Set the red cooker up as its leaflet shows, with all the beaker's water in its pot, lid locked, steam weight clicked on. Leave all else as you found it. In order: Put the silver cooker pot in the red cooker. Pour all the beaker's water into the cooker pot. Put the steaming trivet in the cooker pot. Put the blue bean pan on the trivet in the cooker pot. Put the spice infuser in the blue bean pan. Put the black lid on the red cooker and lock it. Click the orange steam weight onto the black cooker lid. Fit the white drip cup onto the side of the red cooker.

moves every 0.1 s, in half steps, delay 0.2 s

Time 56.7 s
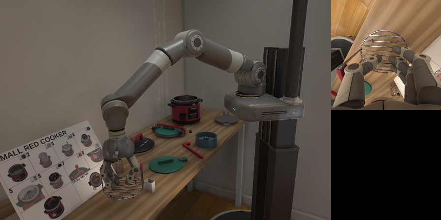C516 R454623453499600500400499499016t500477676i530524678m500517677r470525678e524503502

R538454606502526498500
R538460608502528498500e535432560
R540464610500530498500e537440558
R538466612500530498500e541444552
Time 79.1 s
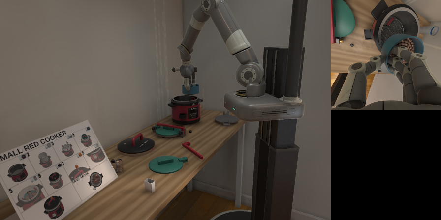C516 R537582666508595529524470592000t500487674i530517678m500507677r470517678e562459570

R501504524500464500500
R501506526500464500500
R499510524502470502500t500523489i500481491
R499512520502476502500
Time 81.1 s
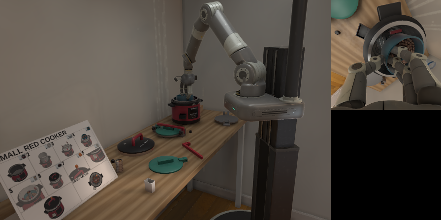C516 R535601680496598520478480596000t500487674i530516678m500507677r470517678e562471596

R502518504478500497500
R502510498472500495500
R500510496468500494500
R500514496468500494500
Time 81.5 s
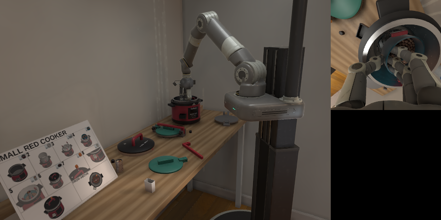C516 R535611681500600501478499597000t500487674i530516678m500507677r470517678e559481606

R500518496468500494500
R502520496468500494500t500525487i500485494r500487495
R502522494468500494500
R502522494472500493500
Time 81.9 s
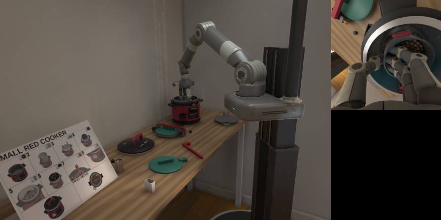C516 R535613680505597477478524595000t500485676i530514676m500505677r470514676e558494617

R502516492482500497500t500528485i500487495m500490494r500489496
R502510494i500488496m500492496r500490497
R502506494
hold
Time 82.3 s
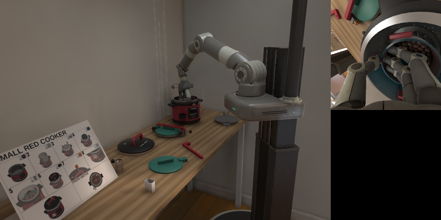C516 R535616680509591460479541589000t500482677i530514675m500503676r470514676e557508624

R500508494494500496500t500523489i500491497m500494497r500493498
Rt500508497i500497499m500498499r500497499
R502506496t500499500i500501500m500501500r500501500
Rt500498500i500502500m500502500r500502500
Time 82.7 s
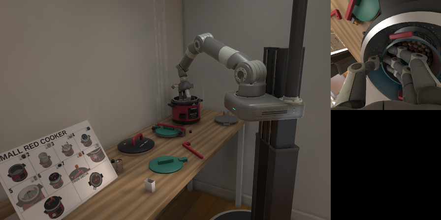C516 R535616680509591459480542589000t500482677i530514675m500503676r470514676e557508625

R502502498t500497499i500504500m500503499r500504500
Rt500497499i500504500m500504499r500505500
R500498500t500497499i500504500m500503500r500504500
R500496500t500497500i500502500r500501500
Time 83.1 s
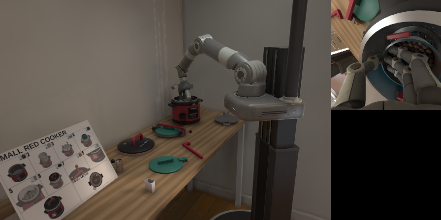C516 R535617679510590458480543588003t500479678i530516675m500506676r470516676e557510625

Rt500497500i500498500r500498500
R500498502i500495500r500495500
hold
Ri500498501m500505501r500498501
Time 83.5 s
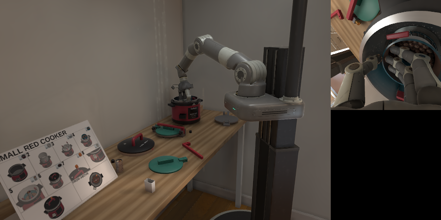C516 R535617680510590457480544588009t500476677i530519675m500508676r470519676e557510625

Rt500502499i500502501m500510501r500502501
Ri500503501
Ri500502501r500502501
R498496500i500502501r500502501
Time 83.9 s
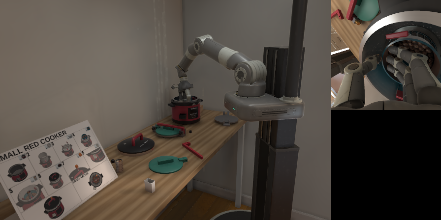C516 R535617680510590457480544588014t500475677i530515676m500512677r470516676e557511626

R498476504
R498452508t500501500
R499436510t500501500m500501501
R496428504500502500500t500501500i500501501
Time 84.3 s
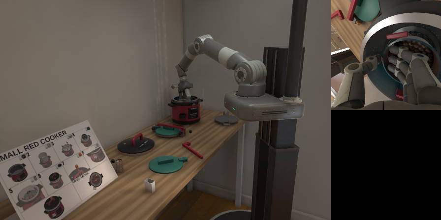C516 R535615680510590457480544588018t500477676i530518677m500518677r470518677e557510625

R485426483502508498500t500501500r500501501
R470430458504514494500t500496500i500506501m500505500r500506501
R452454424505526490500t500488500i500514500m500513500r500514500
R437484399507536486500t500485500i500516500m500516500r500516500
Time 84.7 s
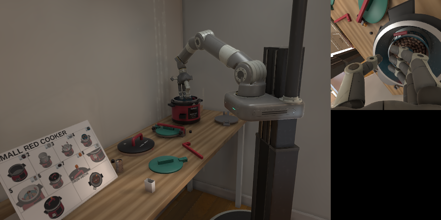C516 R533599680509590458483543589018t500478676i530519678m500519678r470519678e558502622

R432504389507540484500m500512500
R434512389507540486500
R436516391507542486500e472456427
R436518391507542488500
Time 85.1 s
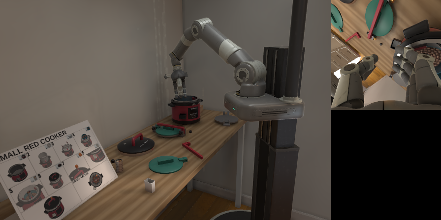C516 R521594660508592461509538592045t500465676i530534678m500533678r470533678e551487606

R436522391507542488500
R436524391507540488500
R436526389507540488500
R436526391507542488500
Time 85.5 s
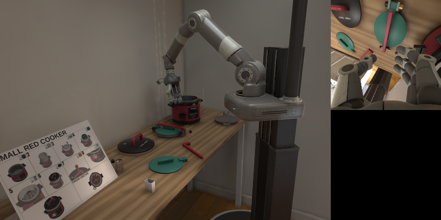C516 R507598636505593465542530586050t500462676i530536678m500535678r470536678e545478590

R436526391505540490500
R438526393506540492500
R438528391506540492500
R436528391506538492500
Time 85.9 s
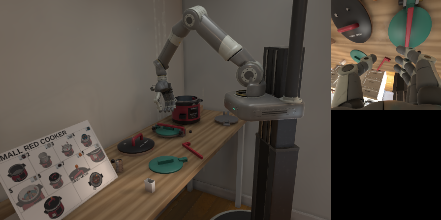C516 R492605611504595468569521570050t500462676i530536678m500535678r470536678e538476574

R436528391506538492500
R438528391506538492500
R438528391506536492500
R436528391504536494500
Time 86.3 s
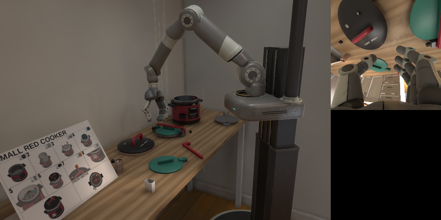C516 R478611587501596472587512547050t500462676i530536678m500535678r470536678e531477558

R438528391504536496500
R438526393504534496500
R438524391504532496500
R438526389504530496500
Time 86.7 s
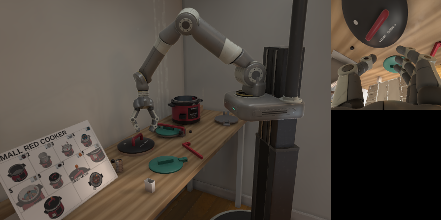C516 R465617563500597475598506521050t500462676i530536678m500535678r470536678e526483541

R438524391502528496500
R438522391502528498500
R438518397502524498500
R445514403502518498500
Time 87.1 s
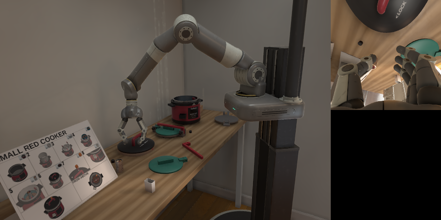C516 R451623538498597478600501498050t500462676i530536678m500535678r470536678e522492524

R458510428500512500500
R474506453500506502500
R487500479
R496498492
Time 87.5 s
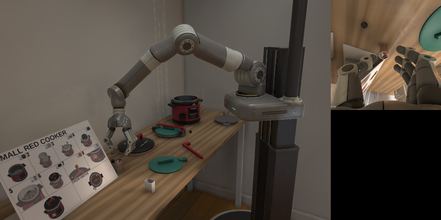C516 R439626517498598480599499483050t500462676i530536678m500535678r470536678e520502512

R500500498
hold
hold
R500514502500502500500
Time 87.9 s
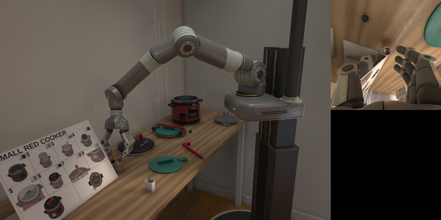C516 R437627514497598480598500482050t500462676i530536678m500535678r470536678e520504510

R500530502
R500540500
R498538500498500500500
R500530502
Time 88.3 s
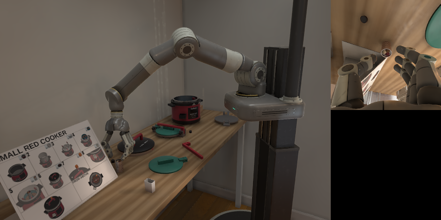C516 R437630514496598480598500481050t500462676i530536678m500535678r470536678e519506510

R500520502e494508508
R500510500e496502506
hold
R500500500
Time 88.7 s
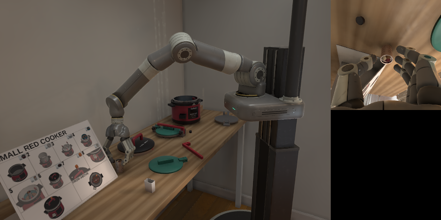C516 R437637514497598479598499481050t500462676i530536678m500535678r470536678e517510511

Rt500505500i500495500m500496500r500496500
Rt500512500i500488500m500488500r500488500
Rt500512500i500488500m500488500r500488500
Rt500503499i500498499m500498499r500498499
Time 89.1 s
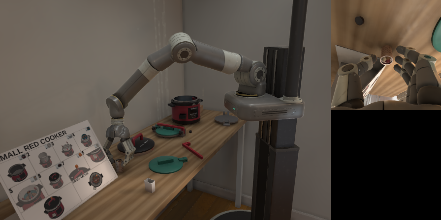C516 R437637514496598479598500481049t500463676i530535678m500535678r470535678e516510511

Rt500506498i500498499m500497499r500498499
Rt500509497i500497499m500495498r500497499
Rt500510497i500495499
Rt500508498m500494499r500496499
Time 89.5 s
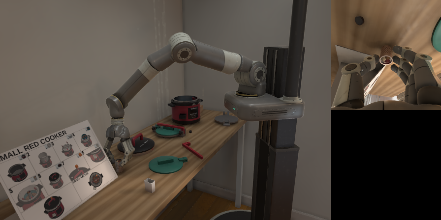C516 R437637514496598479598500481033t500471676i530527678m500528678r470527678e516510511

Ri500497499m500492498
Ri500498500m500491498r500498500
Rm500490498
R500496500
